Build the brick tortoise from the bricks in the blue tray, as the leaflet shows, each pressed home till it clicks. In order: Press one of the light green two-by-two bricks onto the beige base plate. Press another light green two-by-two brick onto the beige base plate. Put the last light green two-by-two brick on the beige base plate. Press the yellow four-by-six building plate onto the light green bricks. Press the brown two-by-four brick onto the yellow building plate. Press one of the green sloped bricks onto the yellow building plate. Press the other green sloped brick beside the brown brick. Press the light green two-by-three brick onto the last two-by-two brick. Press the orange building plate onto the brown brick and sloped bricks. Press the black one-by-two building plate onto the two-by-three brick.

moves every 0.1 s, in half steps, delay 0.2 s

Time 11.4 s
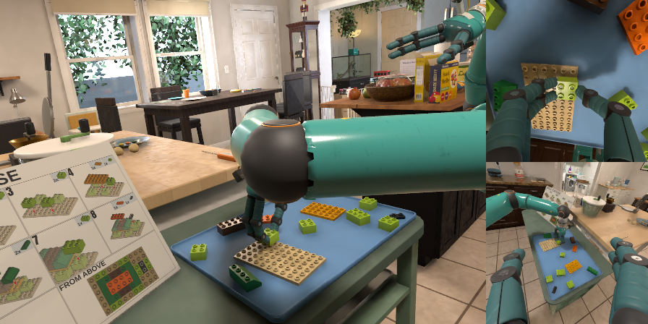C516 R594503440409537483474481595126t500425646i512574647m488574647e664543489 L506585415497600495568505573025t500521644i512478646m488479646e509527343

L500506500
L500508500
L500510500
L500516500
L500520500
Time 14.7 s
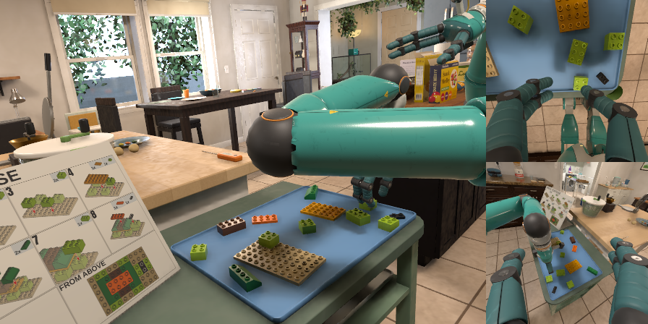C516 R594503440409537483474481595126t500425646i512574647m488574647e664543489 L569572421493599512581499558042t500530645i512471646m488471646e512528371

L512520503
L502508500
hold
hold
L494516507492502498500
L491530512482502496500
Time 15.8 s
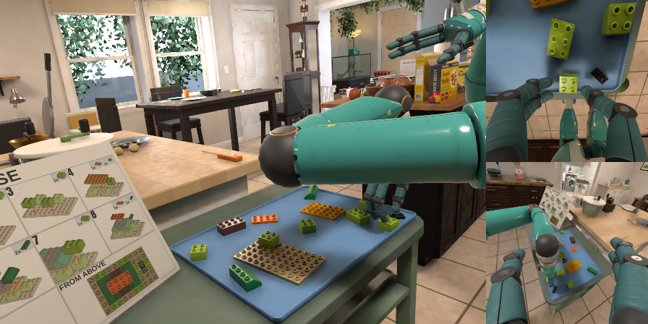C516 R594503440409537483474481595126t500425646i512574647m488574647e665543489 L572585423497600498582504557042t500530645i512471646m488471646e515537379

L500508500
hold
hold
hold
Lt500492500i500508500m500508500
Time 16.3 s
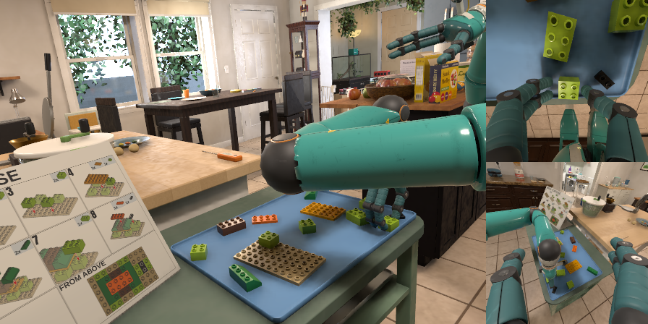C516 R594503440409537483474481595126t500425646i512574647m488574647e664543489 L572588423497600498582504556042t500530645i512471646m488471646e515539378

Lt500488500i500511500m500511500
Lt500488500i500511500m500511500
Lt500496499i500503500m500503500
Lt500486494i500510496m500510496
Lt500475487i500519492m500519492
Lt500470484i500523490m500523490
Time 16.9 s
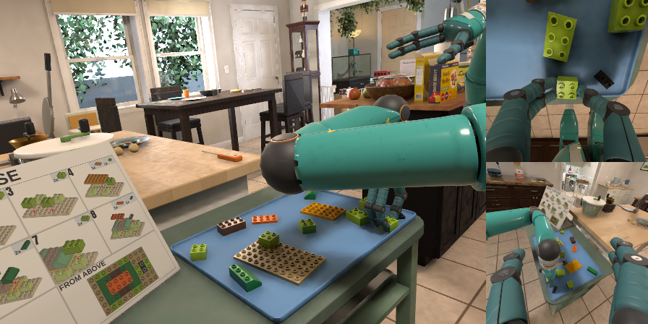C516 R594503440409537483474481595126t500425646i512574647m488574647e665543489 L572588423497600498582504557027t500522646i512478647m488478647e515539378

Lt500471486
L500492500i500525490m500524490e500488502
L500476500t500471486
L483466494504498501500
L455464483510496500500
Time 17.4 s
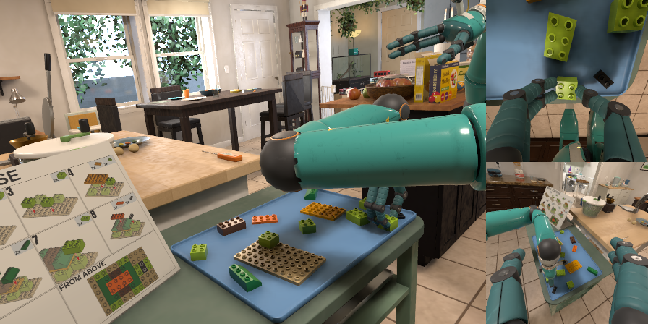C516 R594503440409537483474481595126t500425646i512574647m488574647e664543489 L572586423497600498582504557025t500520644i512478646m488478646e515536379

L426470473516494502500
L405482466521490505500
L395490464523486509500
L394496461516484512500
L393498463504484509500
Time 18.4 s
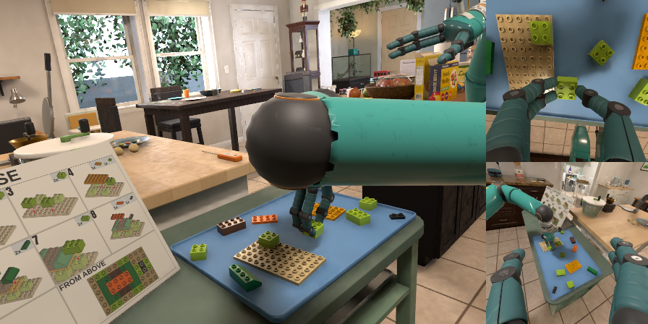C516 R594503440409537483474481595126t500425646i512574647m488574647e664543489 L524580407493600503569503573025t500520644i512478646m488478646e511519332

L475520492
L492518498498500500500
L498510500
L500506500
hold
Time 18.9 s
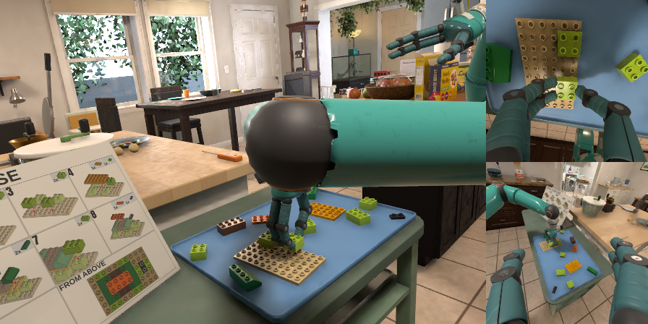C516 R594503440409537483474481595126t500425646i512574647m488574647e665543489 L518584404497600497568505573025t500520644i512478646m488478646e511520332

L502502500
hold
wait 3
L500502502498500500500
L500506502
L500508500498500500500
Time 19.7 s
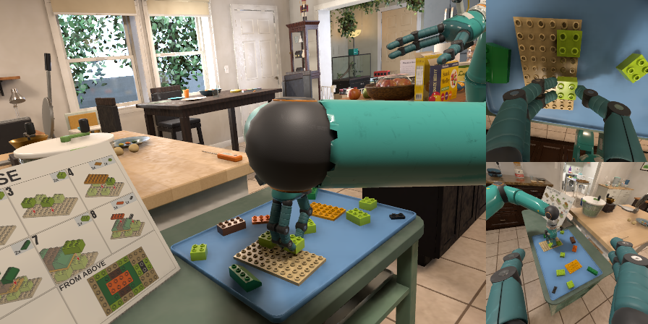C516 R594503440409537483474481595126t500425646i512574647m488574647e665543489 L518584405497600496568505573025t500520644i512478646m488478646e511520333

L500510500
L500512500
L500514500
L500518500
L500520498
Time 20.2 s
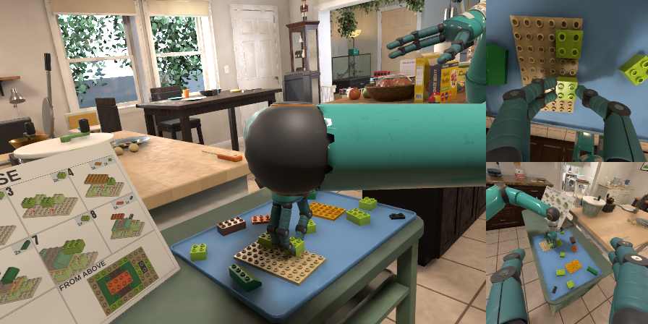C516 R594503440409537483474481595126t500425646i512574647m488574647e665543489 L518586405497600496568506573025t500520644i512478646m488478646e511521333

L500518498
hold
L498518500
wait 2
L500512500t500485494i500513496m500512496
L500506500t500501500i500501500m500501500
L500504500t500502500i500499500m500499500
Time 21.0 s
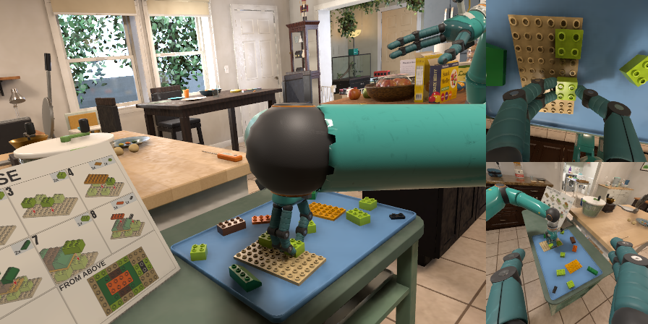C516 R595503440409537483474481595126t500425646i512574647m488574647e665543489 L518587405496600496568506574025t500520644i512478646m488478646e511522333

L500502500t500502500i500498500m500498500
L500500500t500503500i500497500m500497500
L500494500t500505500i500495500m500495500
L500478500t500506500m500495500
L500462500503498503500t500505500m500497500
L505448505518486512500t500503501
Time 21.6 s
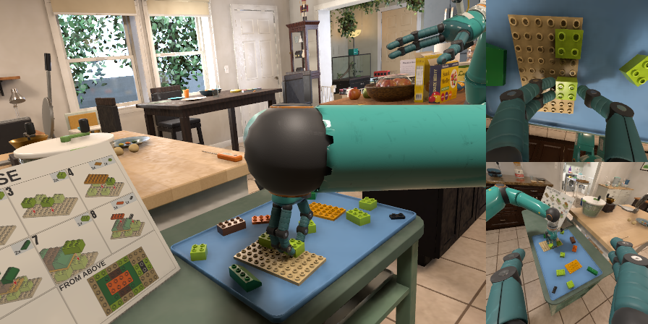C516 R594503440409537483474481595126t500425646i512574647m488574647e665543489 L518586405497600495568506573035t500526645i512473646m488473646e511521333

L514444511532470522500m500500501
L521456523539458519500
L529472535537450510500
L533486546527442498500
L536494551520438486500
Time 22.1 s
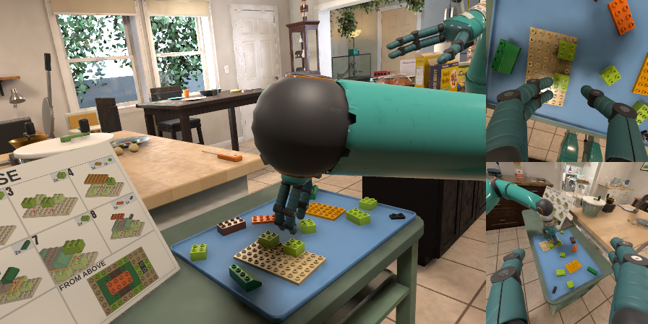C516 R594503440409537483474481595126t500425646i512574647m488574647e665543489 L521573409482597516547494588042t500530645i512471646m488471647e513514327

L536500557514438483500e482536568
L536508557512442484500e489536577
L524522547509460490500
L510530529505478495500
L504524511
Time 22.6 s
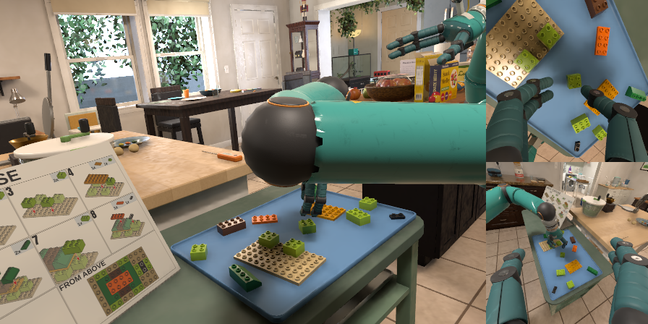C516 R594503440409537483474481595126t500425646i512574647m488574647e664543489 L530573423482596522494477597042t500530646i512471646m488471647e509524344

L502508502502498500500
hold
L498500500
hold
hold
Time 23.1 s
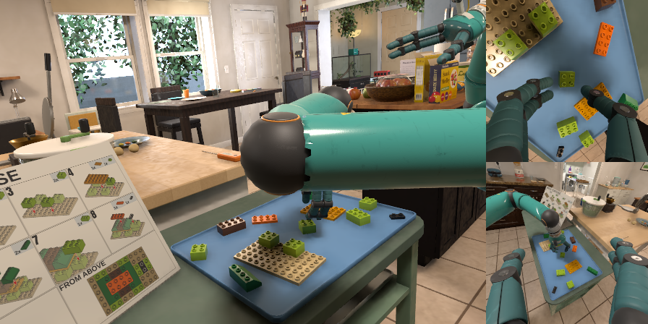C516 R594503440409537483474481595126t500425646i512574647m488574647e664543489 L531577426481596523488475596042t500530646i512471646m488471647e509526345

L493512511484500488500
L487524520470502479500
L489532520465502474500
L493536513467502476500
L497536505478502487500
L498530502493500496500
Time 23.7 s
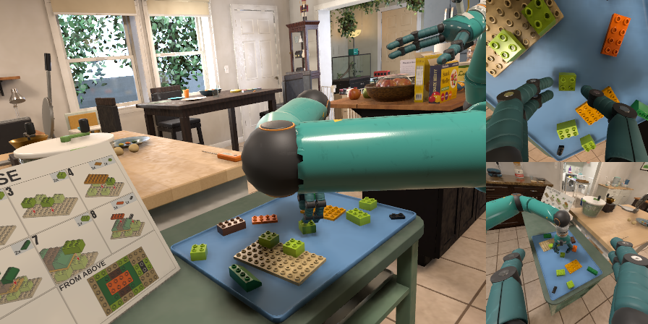C516 R594503441409537483474481595126t500425646i512574647m488574647e664543489 L529582429497600502487497599041t500530646i512471646m488471647e510532357

L498520500
L500510498
hold
hold
hold
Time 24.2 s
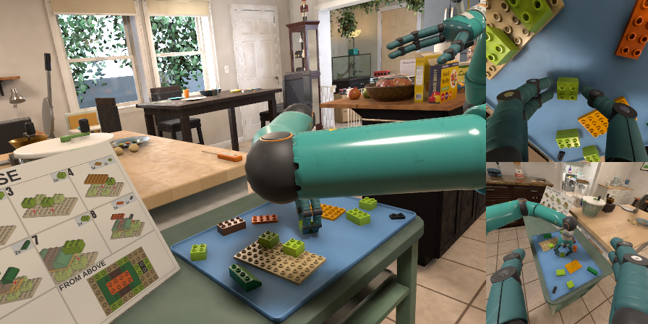C516 R594503440409537483474481595126t500425646i512574647m488574647e664543489 L529588429501600496487504599041t500530646i512471646m488471647e510534359

Lt500491500i500508500m500509500
Lt500488500i500511500m500513500
Lt500488500i500511501
Lt500496499i500502500m500503499
Lt500485494i500510496m500511495
Lt500475487i500519492m500520491
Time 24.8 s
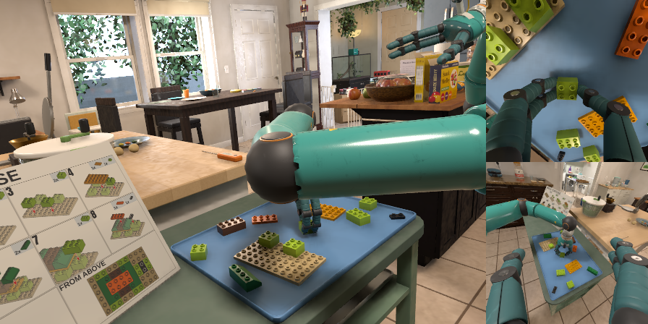C516 R594503440409537483474481595126t500425646i512574647m488574647e664543489 L529588429500600496487504599028t500523647i512478648m488478648e510534359

L500494502t500471485i500522491m500523490
L500480502i500522491m500524490
L493466494507496504500t500470485i500525490m500526489
L482458481518490512500
L470462471529482519500
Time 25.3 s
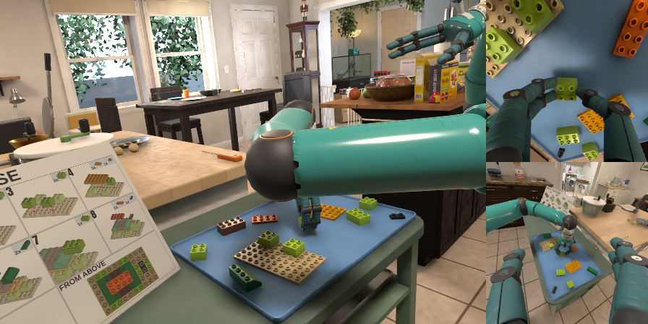C516 R594503441409537483474481595126t500425646i512574647m488574647e664543489 L528584429499600498486502599025t500521645i512478646m488479647e510532358

L461476464533478524500
L454488461534472522500
L448492457530466519500
L441494452519460508500
L433496450505456495500
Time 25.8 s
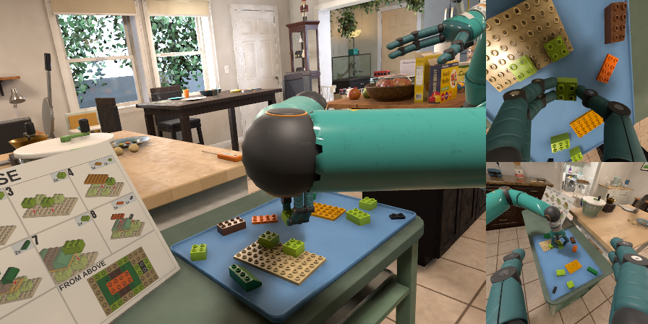C516 R594503440409537482474481595126t500425646i512574647m488574647e664543489 L516578420477595523466470589025t500521645i512478646m488479647e511521334

L433500454492458482500
L441504462482466471500
L446506467475472466500
L448510468473478465500e489520528
L459516474480484473500e492516527
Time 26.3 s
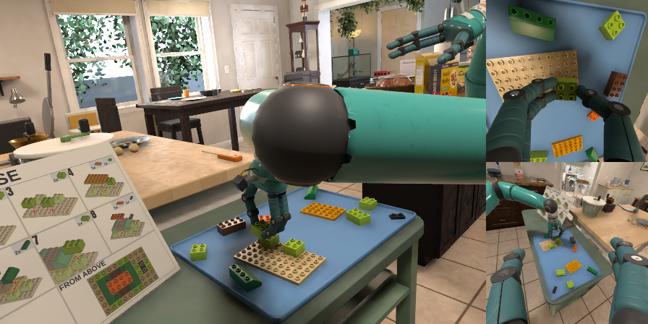C516 R594503440409537483474481595126t500425646i512574647m488574647e664543489 L500578408489599508433487573025t500521645i512478646m488479647e512518329

L475524484488490483500
L490526491
L497516497498498500500
L500510500
L500506500
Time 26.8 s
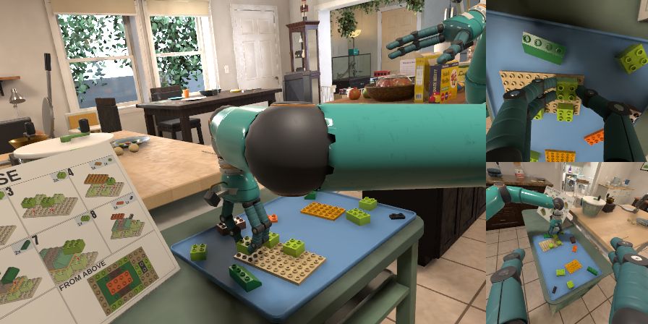C516 R594503440409537483474481595126t500425646i512574647m488574647e665543489 L495583403504600497427505568025t500521645i512478646m488479647e511521333

L500504500
L500502500
hold
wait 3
L502502500500502500500
L504504501500502502500
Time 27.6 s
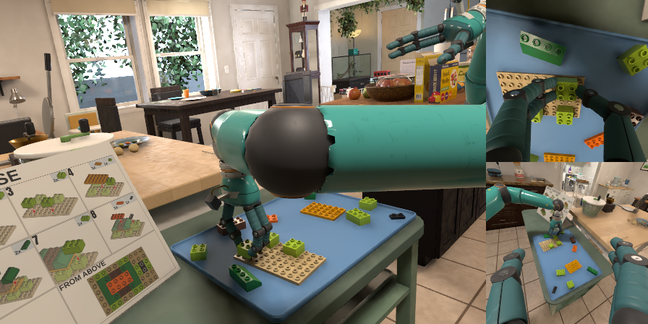C516 R594503440409537483474481595126t500425646i512574647m488574647e665543489 L495584403503600497427505568025t500521645i512478646m488479647e511522333

L504504501
hold
L500502500
hold
L500502500
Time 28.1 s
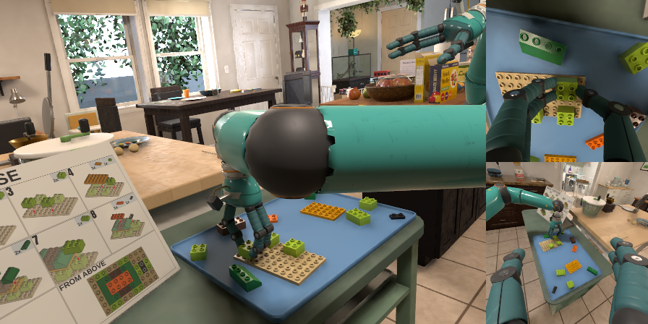C516 R594503440409537483474481595126t500425646i512574647m488574647e665543489 L495585403502600497427504568025t500521645i512478646m488479647e511522333

L500504500
L500506500t500471486i500526489
L500508500
L500512500
L500518498
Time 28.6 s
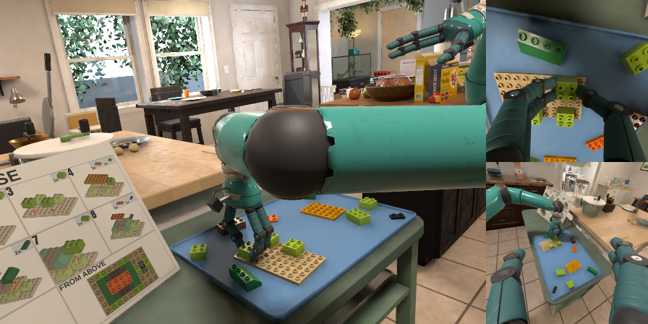C516 R594503440409537483474481595126t500425646i512574647m488574647e665543489 L495586404502600497427504568025t500521645i512478646m488479646e511522333

L500522498
L500524500
L500520500
hold
Lt500470485i500524491m500525490
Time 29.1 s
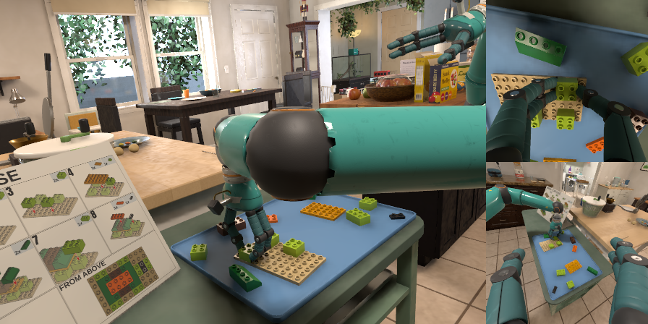C516 R595503440409537483474481595126t500425646i512574647m488574647e665543489 L495587404502600497427504568025t500521645i512479646m488479646e511523333

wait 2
L500514498t500484494i500513496m500513496
L500510498t500501500i500501500m500501500
L500506500t500501500i500499500m500499500
L500504500498500500500t500502500i500498500m500498500
L500502500t500503500i500497500m500497500
L500498500t500506500i500495500m500494500
L500484500t500508501i500495500
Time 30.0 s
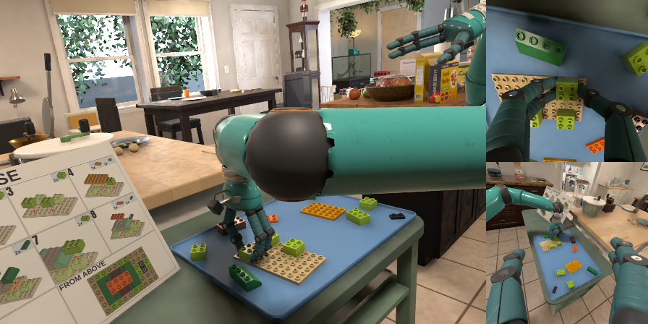C516 R594503440409537483474481595126t500425646i512574647m488574647e665543489 L495587404502600496427504568029t500523645i512476646m488476647e511523333

L498464500502498502500
L496450499513490515500t500503501
L492446500524478530500
L479454501529466533500
L464466506529458527500
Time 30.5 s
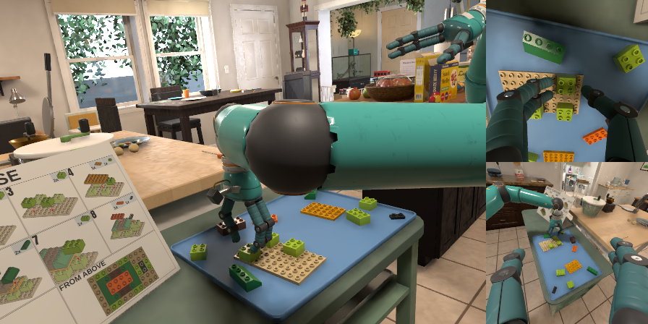C516 R594503441409537483474481595126t500425646i512574647m488574647e665543489 L494579404494600502424494564042t500531646i512471646m488471647e513516327

L448480511522448513500
L438490512516442500500
L429500515516442491500
L427508514514448491500
L448522511512466494500
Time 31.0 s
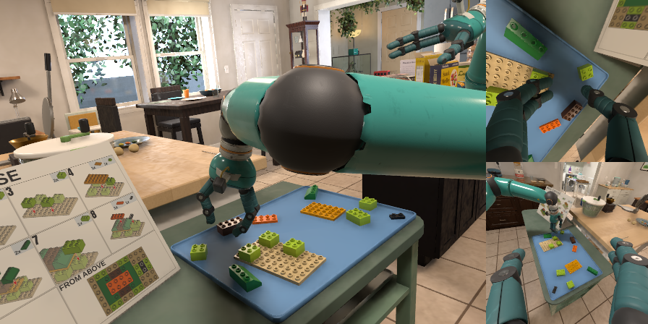C516 R594503440409537483474481595126t500425646i512574647m488574647e665543489 L481572406475596514406473520042t500531646i512471646m488471647e514515326

L472530508506482499500
L487522503
L496508501
hold
hold
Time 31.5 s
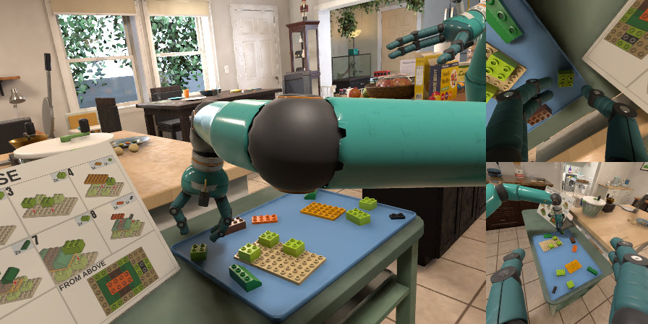C516 R594503440409537483474481595126t500425646i512574647m488574647e665543489 L471577408475596516403476496042t500531646i512471646m488471647e512519329

L490512508491500486500
L482524516482502469500
L483534519478504462500
L489538512479502465500
L497536505486500478500
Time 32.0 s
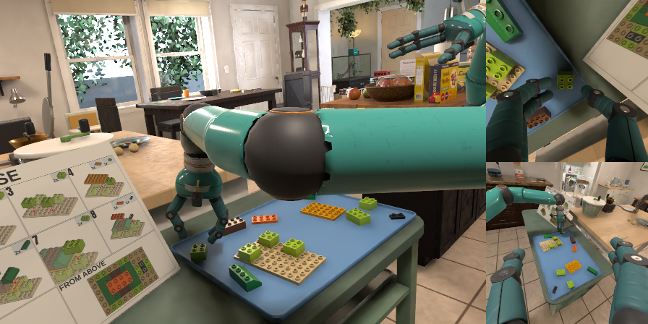C516 R594503440409537483474481595126t500425646i512574647m488574647e665543489 L469580410490599508400490499042t500531646i512471646m488471647e509527342

L498530502495500493500
L498520500
hold
hold
L500506498
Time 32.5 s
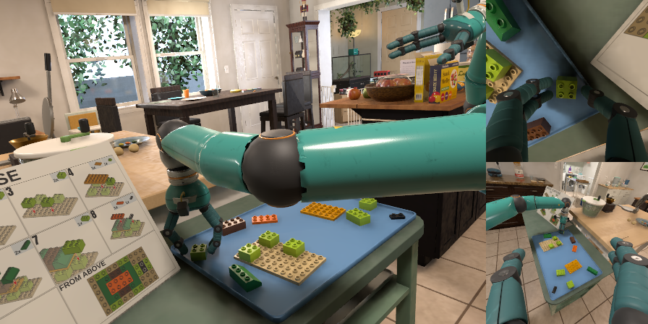C516 R594503440409537483474481595126t500425646i512574647m488574647e665543489 L468587412504600500400504500042t500530645i512471646m488471647e509531350

hold
hold
L500500500
L500494500
L502494500500502500500
hold
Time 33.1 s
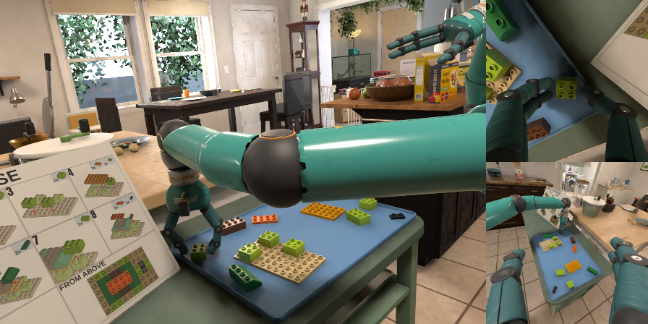C516 R594503440409537483474481595126t500425646i512574647m488574647e665543489 L468587412504600500400504500042t500530646i512471646m488471647e509531350

L502502502
L500508502e500496502
L500508500
L500506498
hold
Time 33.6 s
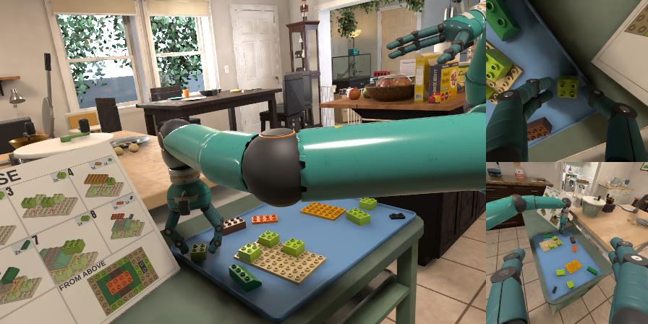C516 R594503440409537483474481595126t500425646i512574647m488574647e664543489 L469587412503600500400503501042t500530646i512471646m488471647e509530350

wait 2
L500500500
L500494500
L500494500
hold
L500504500
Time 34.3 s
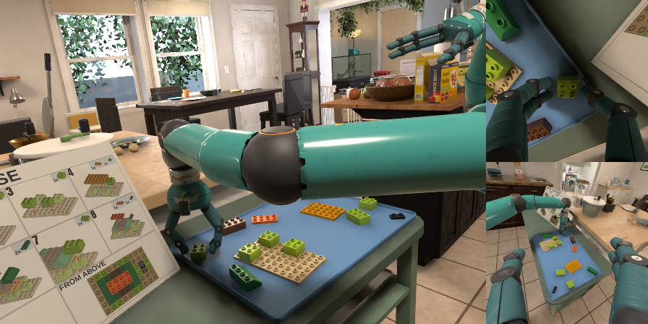C516 R594503440409537483474481595126t500425646i512574647m488574647e664543489 L469587412503600500400503501042t500531646i512471646m488471647e509530350

L500508500
L500508500
L500506500
hold
hold
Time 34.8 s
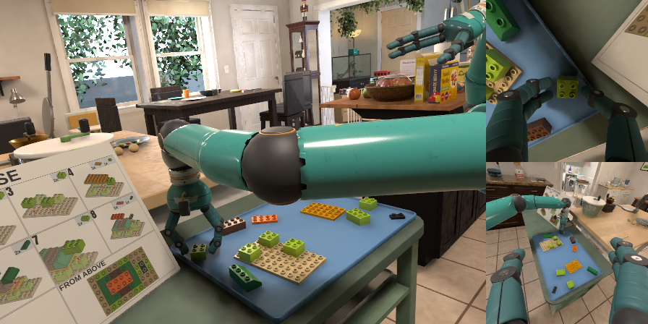C516 R594503440409537483474481595126t500425646i512574647m488574647e664543489 L469587412503600500400503501042t500530645i512471646m488471647e509530350

hold
Lt500492500i500508500m500508500
Lt500488500i500511500m500512500
Lt500488500i500511500m500512500
L500502500t500496499i500502500m500503499
L500488500t500487494i500510496m500510496
L502474498502500502500t500475488i500518493m500519492
L514456493508508512500t500470484i500523490m500523490
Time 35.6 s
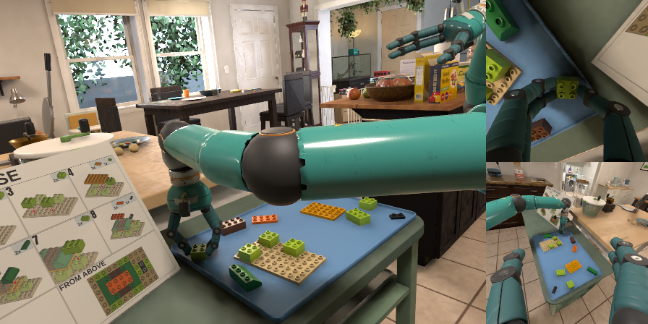C516 R594503440409537483474481595126t500425646i512574647m488574647e664543489 L469588412504600500400504501028t500523646i512478647m488478647e509530350

L528450486513516525500t500472486
L542462477515520534500t500471486i500524491m500525491
L553476473516524538500m500525490
L564488471510532535500
L573492467504540530500
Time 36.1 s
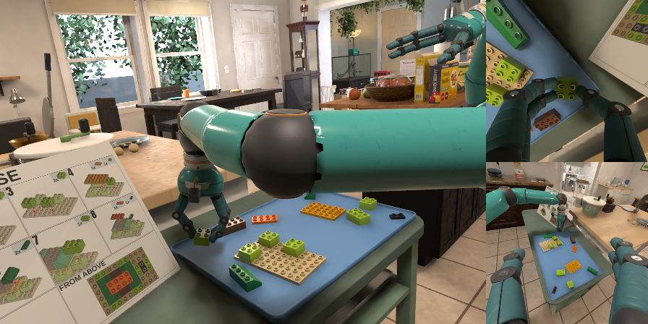C516 R594503440409537482474481595126t500425646i512574647m488574647e664543489 L475578408483598510402482512025t500521644i512479646m488479646e512519329

L578496464494546515500
L576498464484546498500
L566502470475540482500
L555506474472532469500
L550510477474526463500
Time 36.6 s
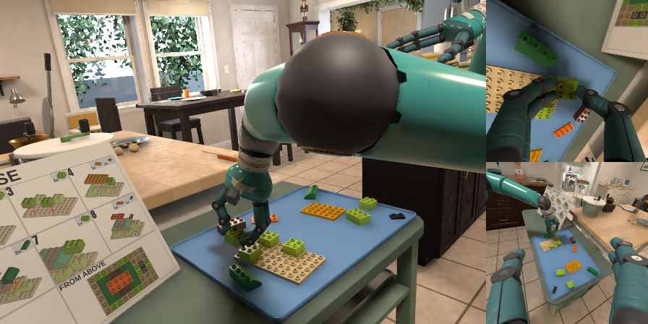C516 R594503440409537482474481595126t500425646i512574647m488574647e664543489 L494576399473595515418469548025t500521644i512478646m488479646e519507317

L549516476475522464500
L535526483481516473500
L516532491491508486500
L507526497
L502516500498500498500
